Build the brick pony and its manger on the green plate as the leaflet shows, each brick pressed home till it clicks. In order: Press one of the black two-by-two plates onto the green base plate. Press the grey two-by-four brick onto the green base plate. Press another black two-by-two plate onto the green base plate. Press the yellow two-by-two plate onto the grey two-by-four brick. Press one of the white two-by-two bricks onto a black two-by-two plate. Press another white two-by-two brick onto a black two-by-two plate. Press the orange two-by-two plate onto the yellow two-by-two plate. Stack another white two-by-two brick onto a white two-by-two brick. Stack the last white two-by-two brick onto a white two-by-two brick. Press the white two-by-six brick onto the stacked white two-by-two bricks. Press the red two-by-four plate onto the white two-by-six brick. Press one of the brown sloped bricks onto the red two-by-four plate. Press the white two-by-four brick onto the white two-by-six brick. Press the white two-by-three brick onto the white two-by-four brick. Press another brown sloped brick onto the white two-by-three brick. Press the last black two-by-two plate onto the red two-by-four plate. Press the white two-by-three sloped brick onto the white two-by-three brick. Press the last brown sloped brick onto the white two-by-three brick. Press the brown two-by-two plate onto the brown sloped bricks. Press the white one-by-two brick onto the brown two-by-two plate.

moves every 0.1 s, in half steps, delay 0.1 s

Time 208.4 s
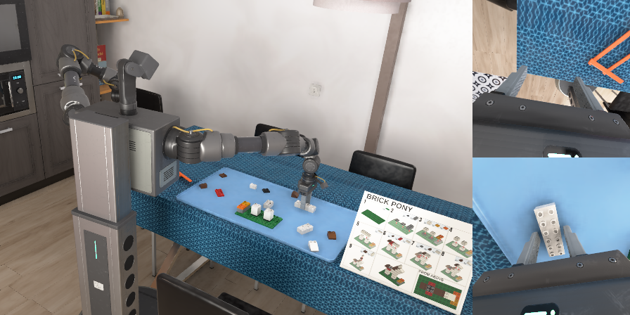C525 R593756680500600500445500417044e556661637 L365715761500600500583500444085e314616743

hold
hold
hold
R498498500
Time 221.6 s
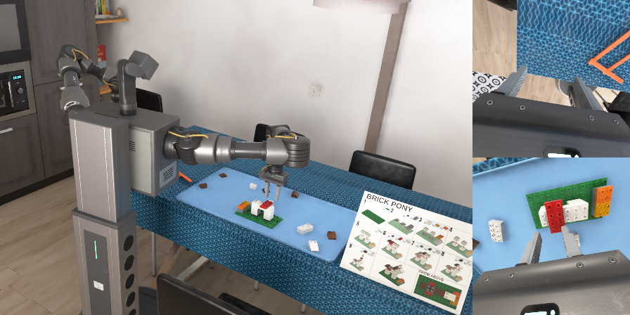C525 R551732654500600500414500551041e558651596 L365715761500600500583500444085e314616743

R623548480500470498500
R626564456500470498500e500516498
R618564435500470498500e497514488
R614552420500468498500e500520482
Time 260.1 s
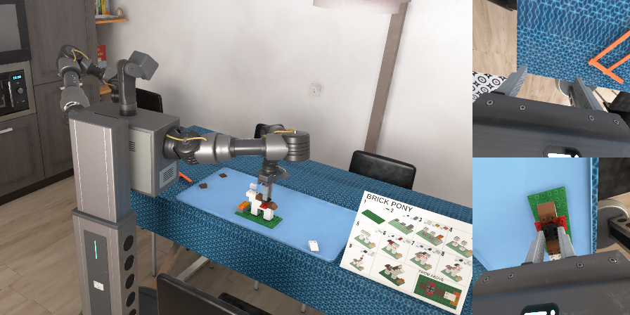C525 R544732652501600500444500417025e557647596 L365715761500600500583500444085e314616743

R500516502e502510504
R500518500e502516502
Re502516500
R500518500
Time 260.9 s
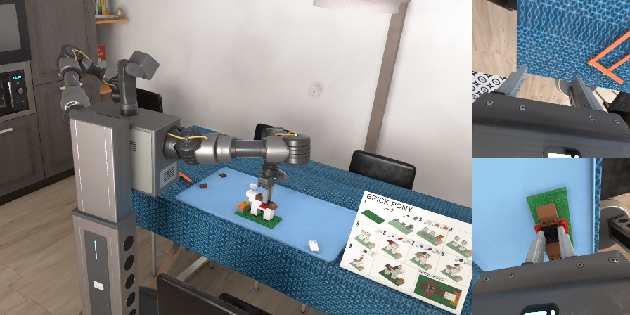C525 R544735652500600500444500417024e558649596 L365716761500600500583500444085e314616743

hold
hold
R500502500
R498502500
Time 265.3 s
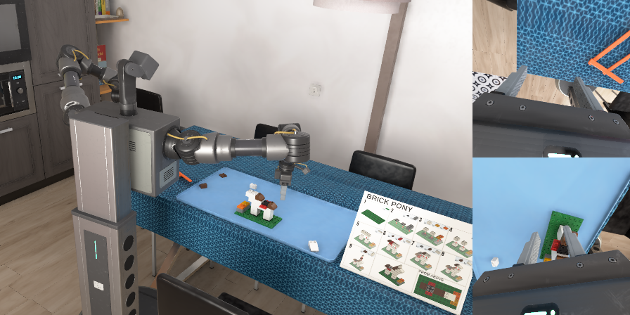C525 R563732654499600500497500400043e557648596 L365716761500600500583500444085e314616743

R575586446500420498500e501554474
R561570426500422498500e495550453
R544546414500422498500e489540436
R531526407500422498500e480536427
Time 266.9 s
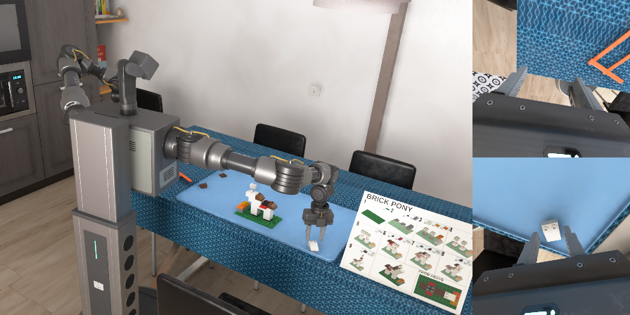C525 R589750605500600500600500509043e548662566 L365715761500600500583500444085e314616743

hold
R500508500
R498516502
R498524502
R498526500
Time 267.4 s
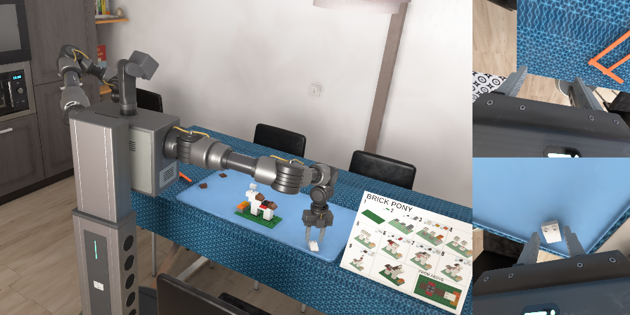C525 R589752605500600500600500509043e548662566 L365715761500600500583500444085e314616743

R498524500
R500518500
R500512500
R500506500500500498476
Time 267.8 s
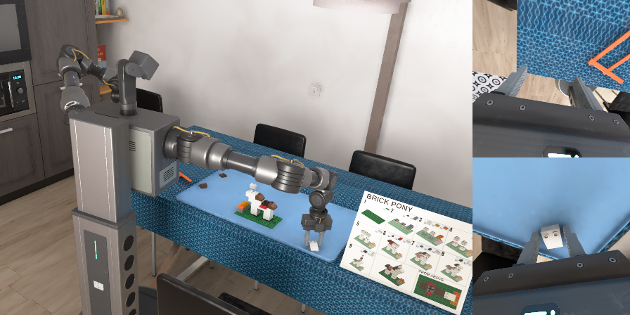C525 R589756605499600500600501509043e549662567 L365715761500600500583500444085e314616743

R500502500
hold
hold
hold
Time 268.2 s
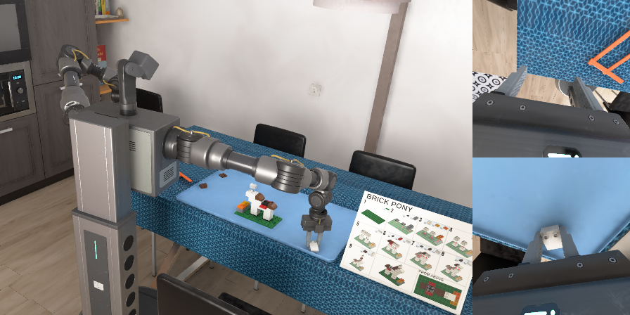C525 R589757605500600500600500509031e549662567 L365715761500600500583500444085e314616743

hold
R498496502
R493484509500506500500
R486470520500516500500
R477466546500532500500
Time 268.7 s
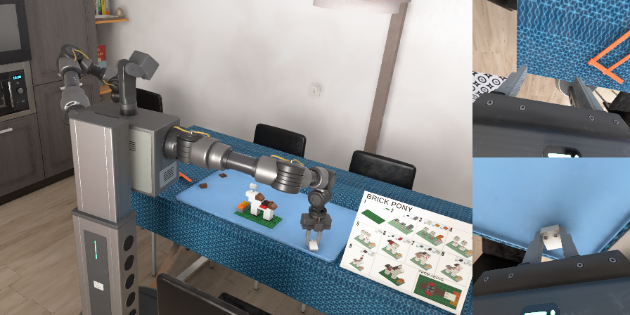C525 R588755606500600500600500506030e548662567 L365715761500600500583500444085e314616743

R468468569500546502500
R468472599500562502500
R470474619500574500500
R473472632500582500500
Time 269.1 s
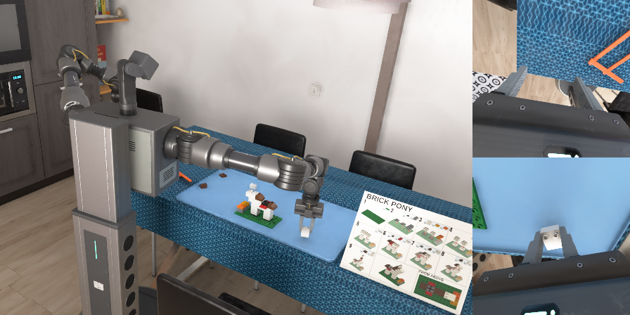C525 R582748622500600500595500470030e551662571 L365715761500600500583500444085e314616743

R475468632500582500500
R473458632500584500500
R465450629500584500500e524470605 Le500502500
R446442623500584500500e515448600
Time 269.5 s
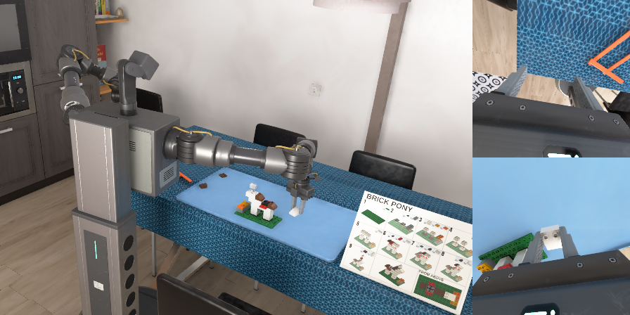C525 R576741649500600500563500423030e557661591 L365715761500600500583500444085e314616743

R425436608500584500500e508442587
R397438575500584500500e501448559
R378444542502584502500e496446534
R370454509502584502500e490440519
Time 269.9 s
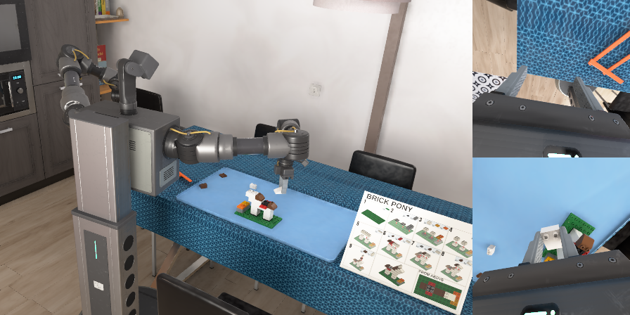C525 R559729668501600500510500401030e559651608 L365716762500600500583500444085e314616743

R373464485500580502500e489438511
R388482473500570502500e491458505
R409498471500558504500e495482506
R438520477500542504500
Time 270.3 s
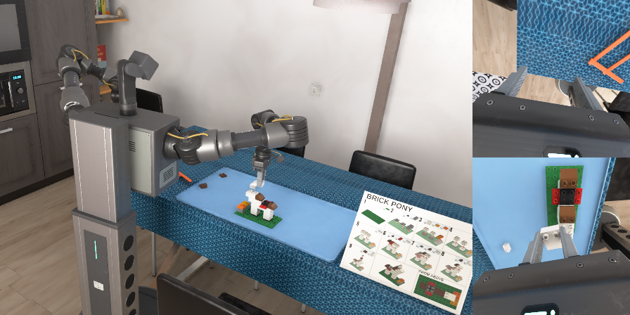C525 R535723665501600500459501409030e557639611 L365715761500600500583500444085e314616743

R461532486500526502500
R481526492500512502500
R492512497
hold
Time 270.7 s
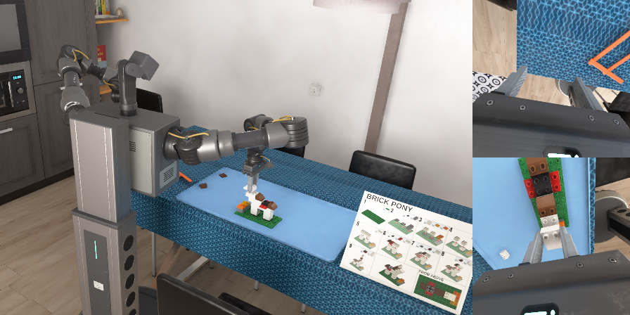C525 R528727663500600500444500417030e557640613 L365715761500600500583500444085e314616743

hold
hold
R500502500
R500504500
R500504500
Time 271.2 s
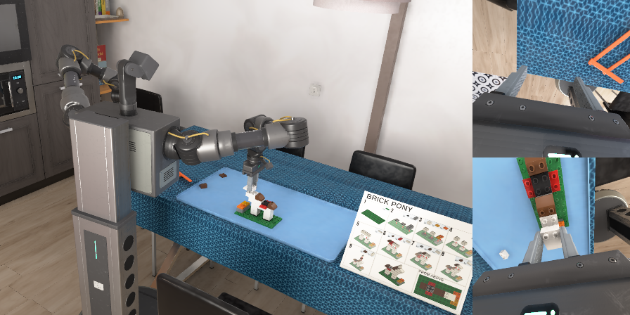C525 R528727662500600500444500417030e557640613 L365715761500600500583500444085e314616743

R500504498
R500504500
R500504500
R500504500
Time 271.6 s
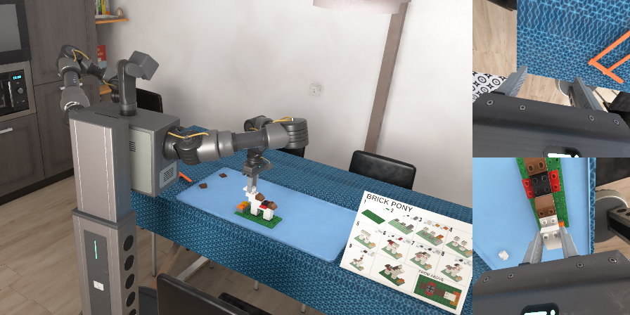C525 R528728662500600500445500417030e557641613 L365715761500600500583500444085e314616743

R500504500
R500510500
R500518500
hold
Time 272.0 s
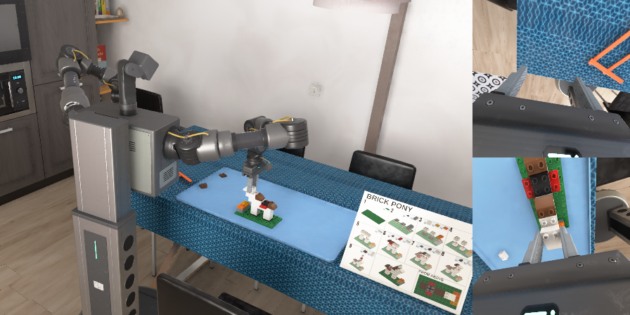C525 R528729662500600500445500417030e558641614 L365715761500600500583500444085e314616743

hold
R500508500
R500504500
R500502500
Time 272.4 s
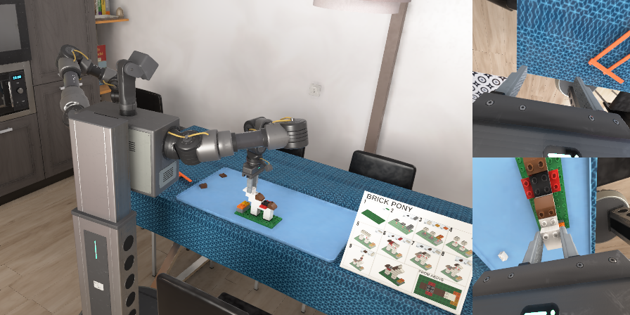C525 R528730662500600500445500417030e558642614 L365716761500600500583500444085e314616743

hold
hold
R500502500500500500514
hold
hold
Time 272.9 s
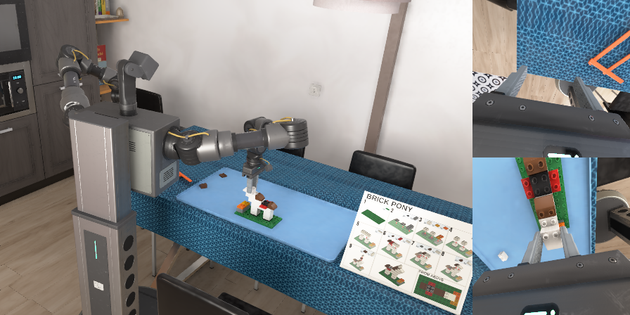C525 R528730663500600500444500417040e558642614 L365715761500600500583500444085e314616743

hold
R500494498
R500482498
R498466502500498500500
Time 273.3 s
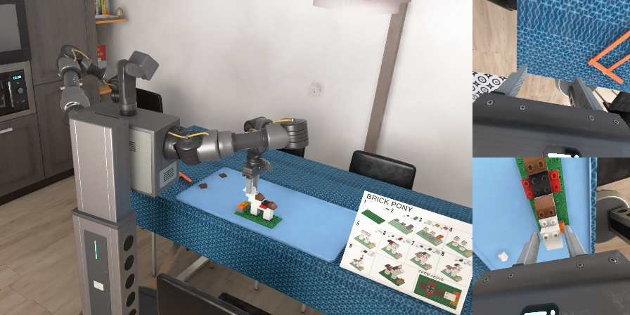C525 R528729662500600500444500417044e558642614 L365715761500600500583500444085e314616743

R495452506500494500500
R486452515500482500500
R475468525500466500500e490466533
R463484540500448500500e487466559
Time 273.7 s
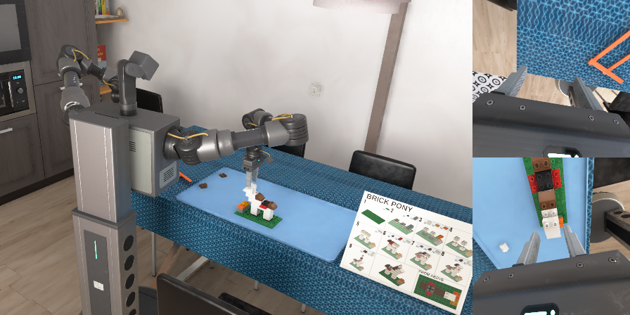C525 R526721664500600500452500412044e557638614 L365715761500600500583500444085e314616743

R452494553500432500500e483468579
R443500562500422500500e479474592
R440504564500418500500e475478598
R440508564500418500500e471486597
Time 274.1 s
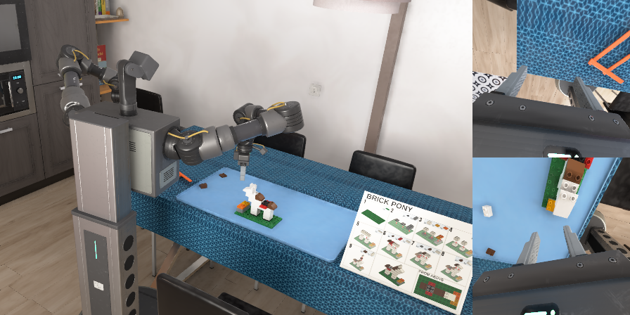C525 R516720675501600500499500400044e553631629 L365715761500600500583500444085e314616743

R441516562500418502500e467494595
R438526563500416502500
R438534565500414500500
R438546563502416500500
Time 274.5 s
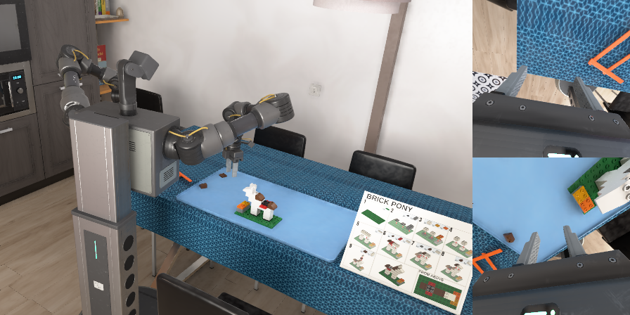C525 R503723688500600500555500416044e546629649 L365715761500600500583500444085e314616743

R440556564502416500500
R440560564500416502500e452538589
R441564562500416500500e446538586
R440562564502416500500e438536581
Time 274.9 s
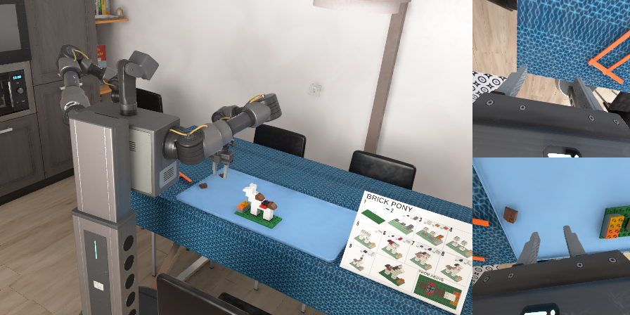C525 R491735701500600499592500462044e537636668 L365715761500600500583500444085e314616743

R441556562502416500500
R445548560502420500500
R452540553502430500500
R463528540500448500500
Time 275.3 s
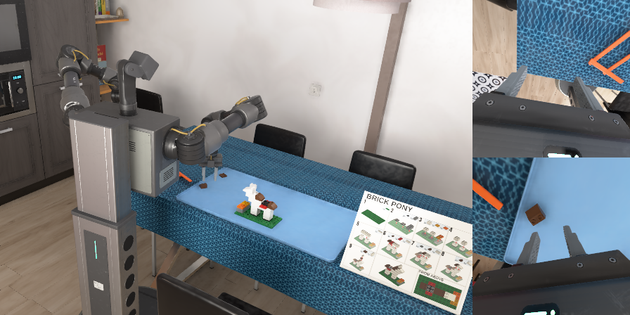C525 R479746713500600500598500518044e524643684 L365716761500600500583500444085e314616743

R475518525500464500500
R486508515502480500500
hold
hold
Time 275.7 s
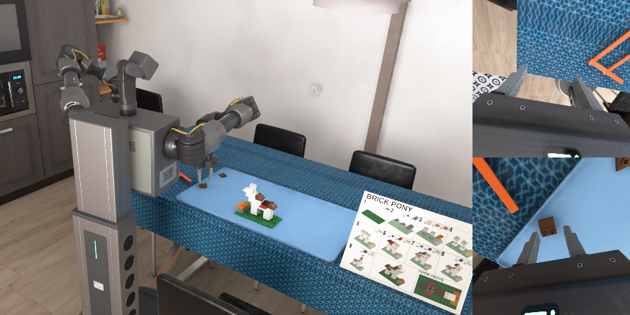C525 R474749718500600500592500540044e517646690 L365716761500600500583500444085e314616743

hold
hold
R498502498
R496502496500498500500
R494508495500496500500
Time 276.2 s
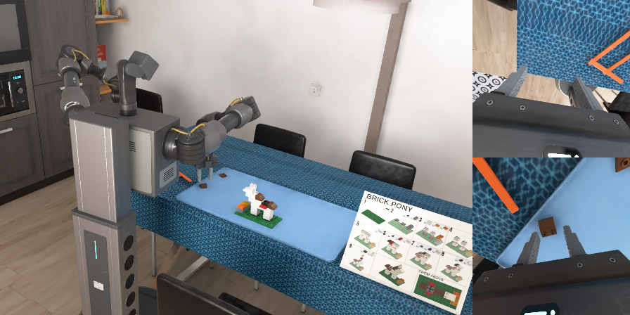C525 R474750718500600500592500540044e517647690 L365716761500600500583500444085e314616743

R494512495500496500500
R496520496
R496526496500498500500
R498526498500498500500
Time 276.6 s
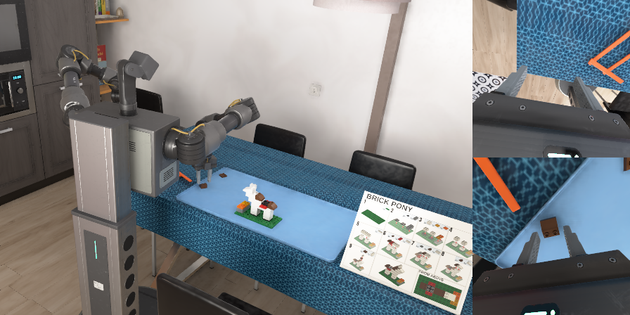C525 R473752717500600500591500542044e516648690 L365715761500600500583500444085e314616743

R498520498
R500510500
R500506500500500500476
hold
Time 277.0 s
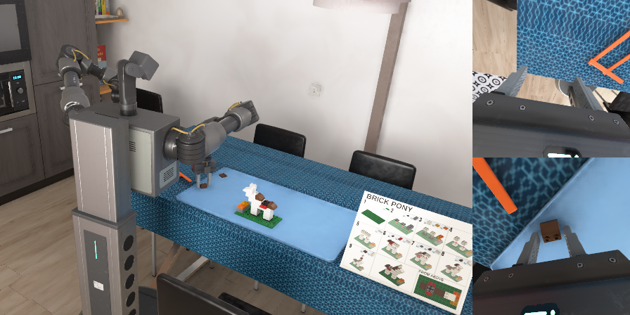C525 R473756717500600500590500543044e516652691 L365716761500600500583500444085e314616743

hold
hold
R500498500
R502490496500504500500
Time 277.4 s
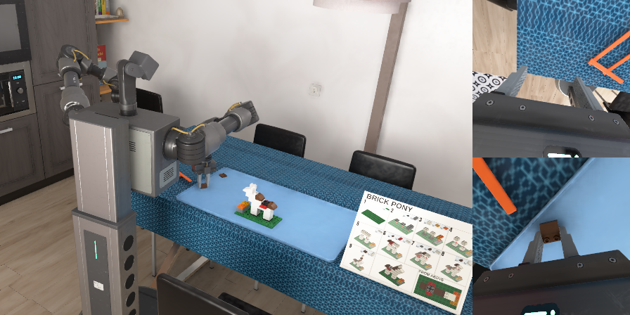C525 R473757717500600500590500543030e516652691 L365715761500600500583500444085e314616743

R509476491500510500500
R520450480500526500500e525460477
R534426468500542500500e541442460
R550404451500560500500e557428438
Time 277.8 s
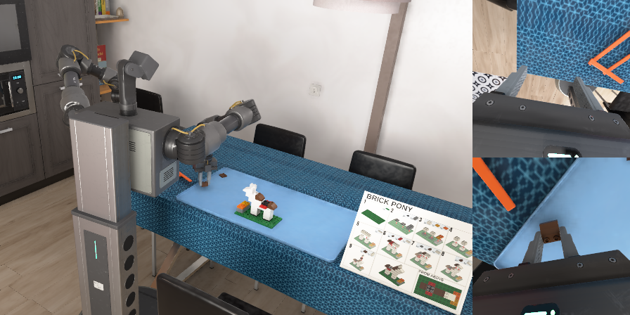C525 R474752715500600500594500535030e518648689 L365716762500600500583500444085e314616743

R559392440500574502500e566422419
R566392435498582502500
R568402433498584500500
R568426431498586500500
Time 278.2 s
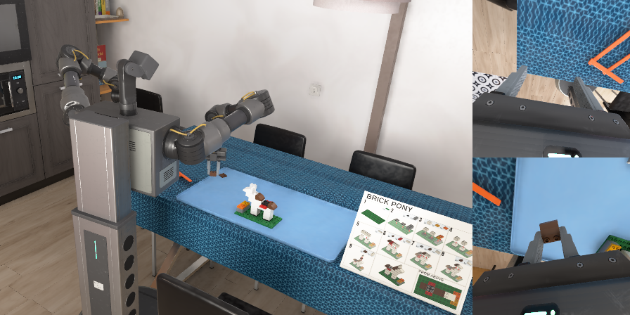C525 R486731704499600501599501487030e531633673 L365715761500600500583500444085e314616743

R566450433498584500500
R568474433498586500500e549488407
R570490434498586500500e545498409
R568500433498584500500e543510410
